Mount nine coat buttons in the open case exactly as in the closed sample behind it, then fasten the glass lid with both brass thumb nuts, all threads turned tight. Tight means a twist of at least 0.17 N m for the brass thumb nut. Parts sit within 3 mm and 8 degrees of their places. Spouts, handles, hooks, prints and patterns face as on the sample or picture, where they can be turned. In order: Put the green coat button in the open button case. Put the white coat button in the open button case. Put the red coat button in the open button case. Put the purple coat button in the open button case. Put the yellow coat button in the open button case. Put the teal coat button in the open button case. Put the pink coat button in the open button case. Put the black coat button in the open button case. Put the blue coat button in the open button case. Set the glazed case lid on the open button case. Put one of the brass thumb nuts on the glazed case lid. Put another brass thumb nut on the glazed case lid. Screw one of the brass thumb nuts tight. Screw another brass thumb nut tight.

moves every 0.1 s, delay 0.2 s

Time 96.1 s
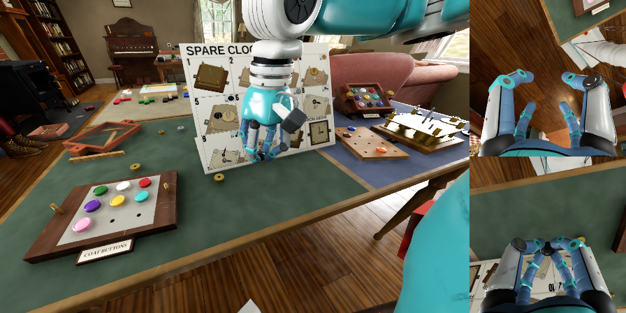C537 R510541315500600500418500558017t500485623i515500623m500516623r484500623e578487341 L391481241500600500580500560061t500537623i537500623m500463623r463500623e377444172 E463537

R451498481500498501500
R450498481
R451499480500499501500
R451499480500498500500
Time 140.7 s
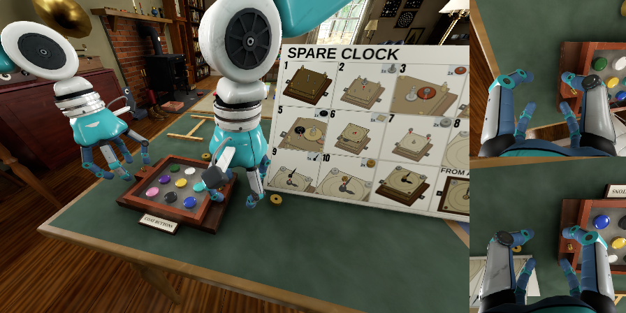C537 R505546302502600501452500587054t500467623i535500623m500534623r466500623e567455313 L443552319518598498583486554054t500533623i534500623m500466623r465500624e386482269 E490537

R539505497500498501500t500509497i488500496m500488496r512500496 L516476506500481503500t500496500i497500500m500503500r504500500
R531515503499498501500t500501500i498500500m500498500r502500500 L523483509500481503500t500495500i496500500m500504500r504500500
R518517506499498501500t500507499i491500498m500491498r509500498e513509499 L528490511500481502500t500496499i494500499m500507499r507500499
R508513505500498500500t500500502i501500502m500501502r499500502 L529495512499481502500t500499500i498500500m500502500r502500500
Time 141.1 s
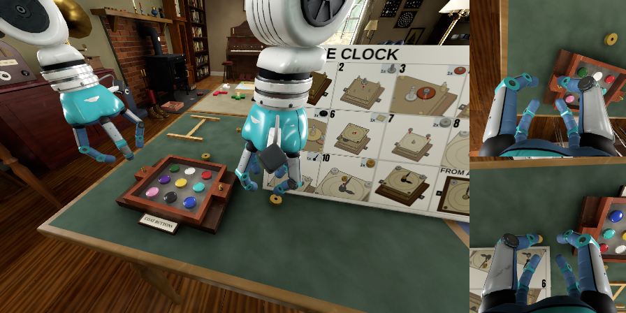C537 R519544301501600501449499586034t500476622i524500621m500524621r477500621e581454313 L448542322514599502565489575041t500527623i527500622m500473623r473500623e389477273 E490537

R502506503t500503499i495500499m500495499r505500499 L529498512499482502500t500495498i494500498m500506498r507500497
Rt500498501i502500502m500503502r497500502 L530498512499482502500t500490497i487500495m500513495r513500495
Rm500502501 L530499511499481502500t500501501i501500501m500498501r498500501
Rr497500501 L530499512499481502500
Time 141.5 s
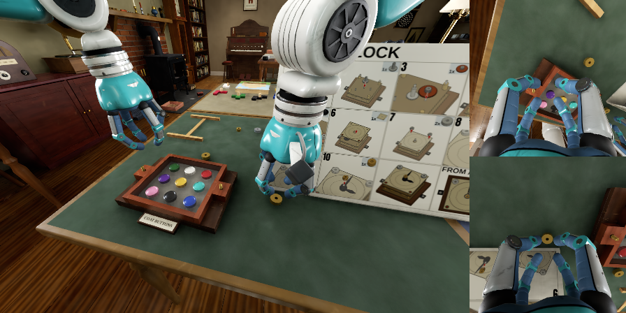C537 R523548304500600501447500585029t500479622i521500622m500521622r480500622e582455313 L460540327510599504542492590031t500522622i522500621m500478622r479500621e401477280 E490537

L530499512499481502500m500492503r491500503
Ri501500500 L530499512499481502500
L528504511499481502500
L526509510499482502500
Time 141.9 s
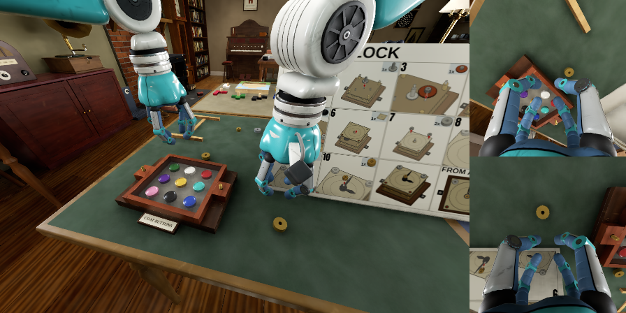C537 R523548304500600501447500585033t500477623i523500623m500523623r477500623e582455313 L473540333506600504515495599035t500524623i523500623m500476623r476500623e416478286 E490537

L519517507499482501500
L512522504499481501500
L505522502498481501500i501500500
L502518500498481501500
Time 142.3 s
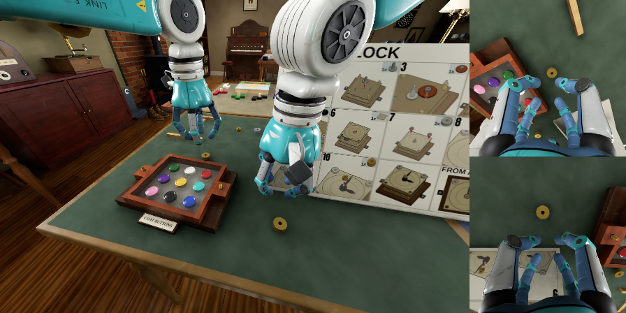C537 R522548304500600501447500585033t500477623i524500623m500523623r477500623e582455313 L483546337502600503486497599036t500525623i524500623m500475623r475500623e430481288 E490537

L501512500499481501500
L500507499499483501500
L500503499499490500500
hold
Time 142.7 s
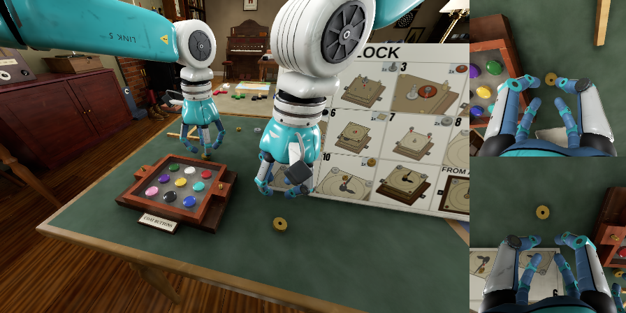C537 R522548304500600501447500585033t500477623i524500623m500523623r477500623e582455313 L484554337500600501459499591036t500525623i525500623m500475623r475500623e434485287 E490537

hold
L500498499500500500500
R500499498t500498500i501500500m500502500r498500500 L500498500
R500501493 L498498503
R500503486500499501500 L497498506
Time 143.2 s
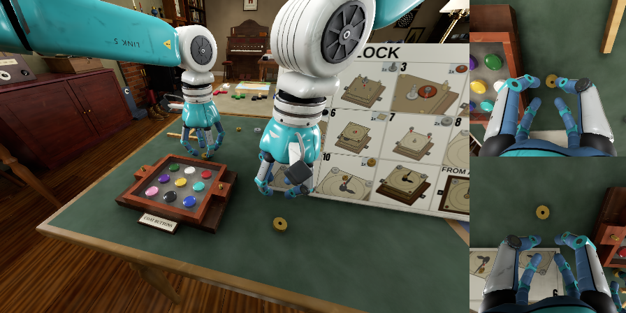C537 R522548303500600501447500585034t500476623i524500623m500524623r477500623e582455313 L484554337500600500453500589036t500525623i525500623m500475623r475500623e434485287 E490537

R500506478i501500500
R499508473500499500500 L500499501
R499507476500498500500
R500504484
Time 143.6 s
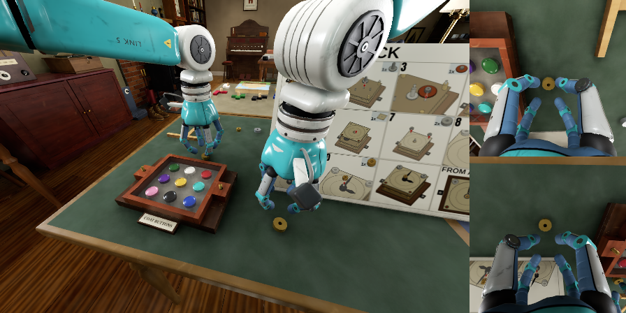C537 R522551295500600501446499584037t500475623i525500623m500525623r475500623e580458314 L483554339500600500454500589036t500525623i525500623m500475623r475500623e436485287 E490537

R501501492
hold
hold
R500499499
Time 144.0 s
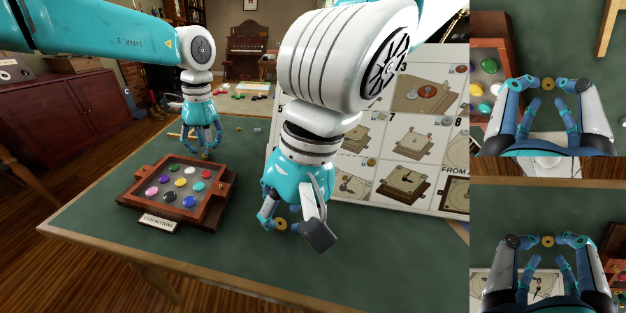C537 R522553291500600501445499583037t500475623i525500623m500525623r475500623e579460314 L483554339500600500454500589036t500525623i525500623m500475623r475500623e436485287 E490537

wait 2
R500507499 L500507499
R500516500 L500514500
R500516500 L500515500
R500510499t500504500i495500500m500496500r504500500 L500511500t500495500i496500500m500504500r504500500
R500505499t500505500m500495500r505500500 L500506499
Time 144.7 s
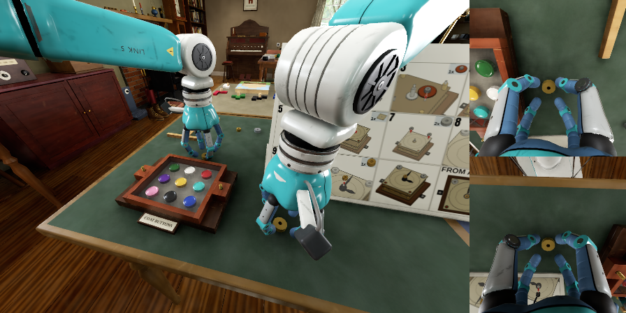C537 R522558291500600501445499583037t500475623i525500623m500525623r475500623e578465314 L483559339500600499454501589036t500525623i525500623m500475623r475500623e438487286 E490537

Rt500505500i494500500m500495500r505500500 L500502499t500495500i496500500m500505500r505500500
Rt500505500i494500500m500495500r505500500 Lt500495500i495500500m500505500r505500500
Rt500505500i494500500m500495500r505500500 Lt500495500m500505500r505500500
R501500499t500505500i494500500m500495500r505500500 Lt500495500i495500500m500505500r505500500
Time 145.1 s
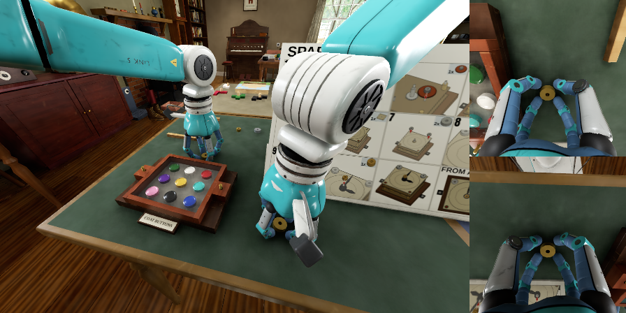C537 R522560291500600501445499583027t500480623i520500623m500521623r479500623e578466314 L483561340500600500454500589028t500520623i521500623m500479623r479500623e438488286 E490537

Rt500505500i494500500m500495500r505500500 Lt500495500i495500500m500505500r505500500
Ri494500500m500499500r501500500 Lt500499500i495500500m500500499r505500500
R501498499t500506497i491500496m500491496r509500496e497496500 L500499498t500493497i492500496m500509496r509500496
R501496500499499499500t500512493i482500489m500481490r518500490 L500496498500501500500t500487493i483500490m500518490r517500490
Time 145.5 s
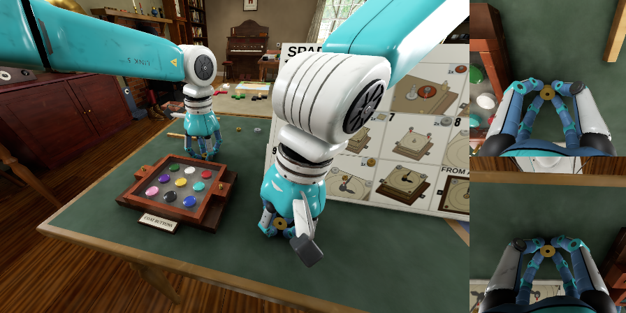C537 R522560291499600501445499583019t500484624i516500624m500517624r483500624e578466314 L483561340500600500454500589021t500517624i518500624m500482624r483500624e438488286 E490537

R500492500500492500500t500517489i476500483m500475484r525500484 L500491499500507500500t500482489i476500484m500525485r524500484
R500488499500485500500t500516490i477500484r524500485 L500486499500515500500i477500486r522500486
R500485499500482500500t500515491i478500485 L501481499500518500500t500484491i478500487m500522487
R500482499500481500500i478500486m500477486 L500478499500519500500t500485491
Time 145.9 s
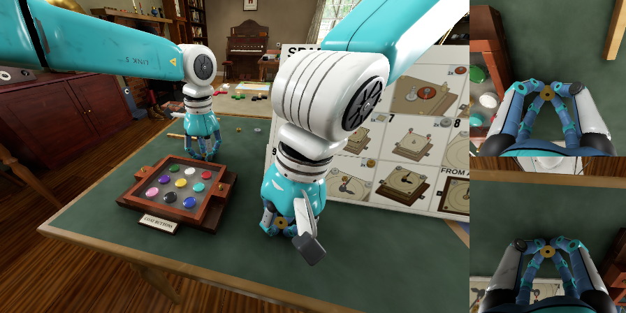C537 R522558291500600500438499579016t500486623i514500623m500516623r484500623e577463314 L483559340500600500460500592017t500515623i516500622m500484622r485500622e437487286 E490537

R500479499500481500500 L499476499500519500500
R499477500500481500500 L498474497500519500500
R497476501500482500500 L495474495500518500500
R495477502500482500500 L491478492500518500500
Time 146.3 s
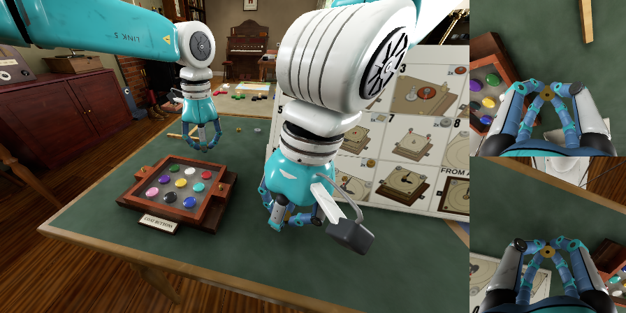C537 R522550291500600500419500558016t500486623i514500623m500516623r484500623e577454313 L483550339500600500488500599017t500515622i516500622m500484622r485500622e433481288 E490537

R490480505500482500500 L486483489500518500500
R486484507500481500500 L482488486500518500500
R482490508500481500500 L480494484499519500500
R480494510500481500500 L479498483499519500500
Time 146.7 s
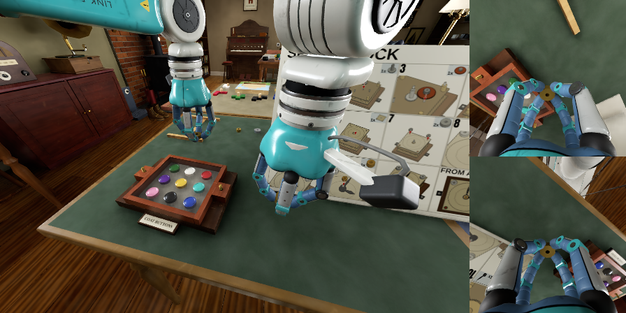C537 R519541293500600500406500533016t500486623i514500623m500516623r484500623e575447312 L478542336500600500516500599017t500515622i516500622m500484622r485500622e423477288 E490537

R479497511500482500500 L479499483500518500500
R479499510500482500500e483501500 L480499484500518500500
R479499509500481500500 L480499484500519500500
R480499510501481501500 L480498484500519500500
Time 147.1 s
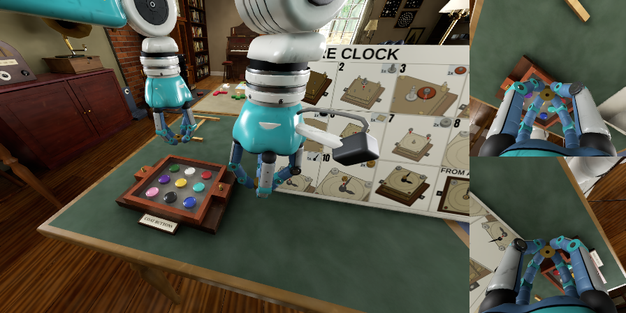C537 R510540297500600500400500506016t500486623i514500623m500516623r484500623e569448312 L469542329500600500543500590017t500515622i516500622m500484622r485500622e411477285 E490537

R480499510501481501500 L480499484500518500500
R481500509500481500500 L480500484499518500500
R483501508500482500500 L482500486499518500500
R486502507500482500500 L485501488500518500500
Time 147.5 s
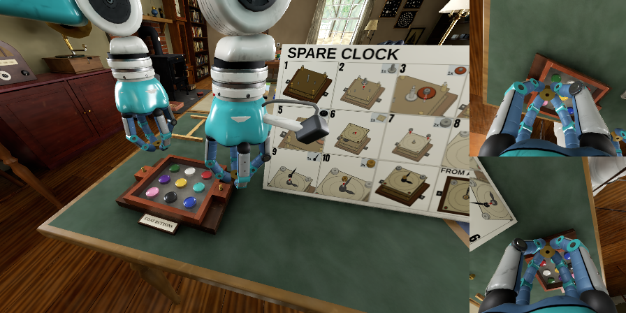C537 R501540302500600500403500477016t500486623i514500623m500516623r484500623e562450312 L460542322500600500566500575017t500515622i516500622m500484622r485500622e401476280 E490537

R490503505501481500500 L488503490500519500500
R493503503501481500500 L491504492500519500500
R496503501500481501500 L495503495500518500500
R498503500500483501500e498503500 L499502498500517500500
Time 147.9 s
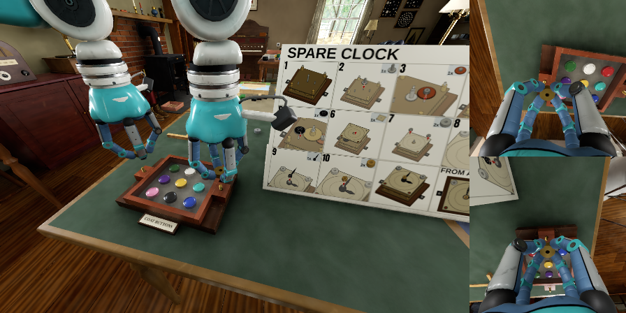C537 R495541305500600500413500451016t500486623i514500623m500516623r484500623e558453312 L454543317500600500585500553017t500515622i516500622m500484622r485500622e395475277 E490537

R500501500500490500500 L501501499500511500500
hold
Rm499477486
R500498499500500500500m499477486
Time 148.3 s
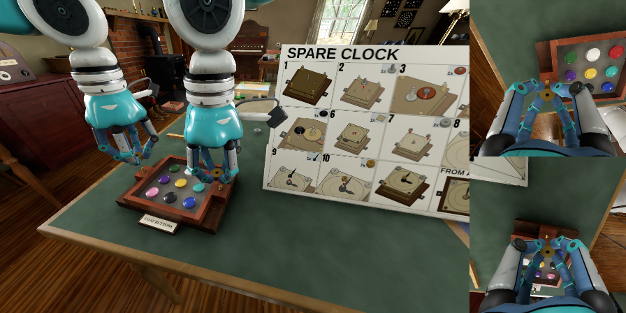C537 R495543305500600500424500435016t500486623i514500623m500516623r484500623e558454312 L453545317500600500594500535017t500515622i516500622m500484622r485500622e395476277 E490537

Rm499477486
Rm499477486
R501500499m499477486 L500499500
R503505499i478501487m499477486 L500504500
R505510500i478501487m499477486 L501510500
R503510500i478501487m498477486 L501510500
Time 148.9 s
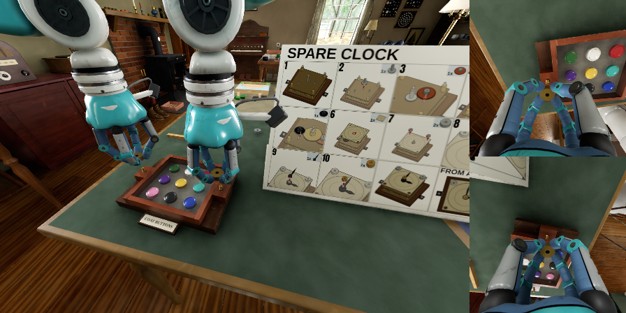C537 R495544305500600500424500435016t500486623i514500623m500516623r484500623e558455312 L453546317500600500594500535017t500515622i516500622m500484622r485500622e395476277 E490537

R501508499m498477486r523501486 L500508500t500485492i478499487r522499486
R500506499m498477486r523501486 L500506499
R500506499m498477486r523501486 L500505498
R500506499m498477486r523501486 L500505499
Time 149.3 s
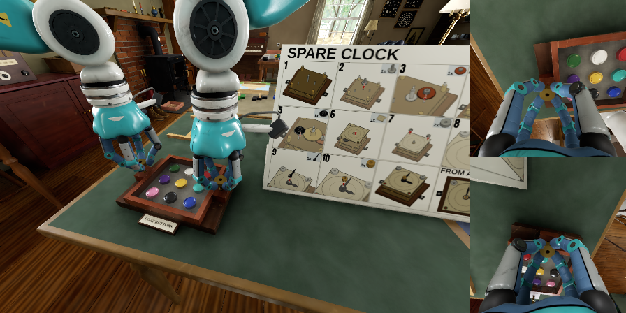C537 R496548305500600500424500435016t500486623i514500623m500516623r484500623e558458313 L453550317500600500594500535017t500515623i516500622m500484622r485500622e396479277 E490537

R500505499m498477486r523501486 L500505500
Ri478501486m498477486r523501486 L500502499
Rm498477486r523501486 L500500499
Ri478501487m498477486r523501486
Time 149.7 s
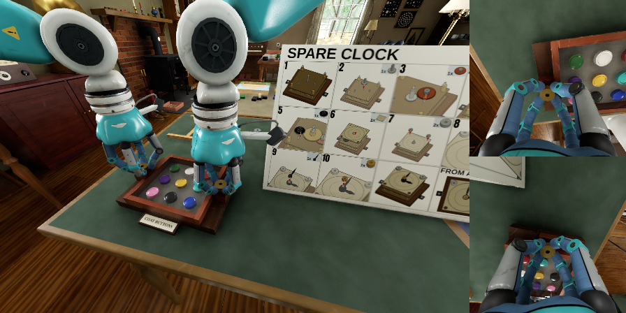C537 R496550306500600500424500435016t500486623i514500623m500516623r484500622e558459313 L453552317500600500594500535017t500515623i516500622m500484622r485500622e396480277 E490537

Ri478501487m498477486r523501486
R501500499500503500500i479501487m498477486r523501487 Li479499488r521499487
R501500499500521500500i479501487m498478486r522501487e500499500 Lt500486492i479499488m500521488r521499487
R501500499500541500500t500514492i480501488m498478487r521501488 L500500499500503500500i480499488r520499487
R501500499500551499500i480501488m498479487r521501488e499499500 L500500499500522500500i480499489m500520489r520499488
